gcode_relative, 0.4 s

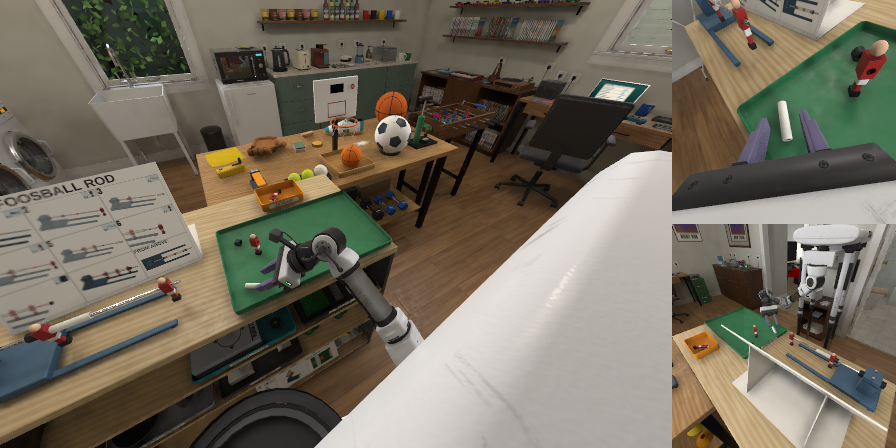R 621 -89 44, 46 65 -60, 82 -58 0, 42. Base. Camera 237 -49 557, 59 -43 -68, -59 -81 0

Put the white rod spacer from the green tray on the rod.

G91 G1 X7.9 Y15.5 Z-19.4 A0.0 B0.0 C0.0 S27.0
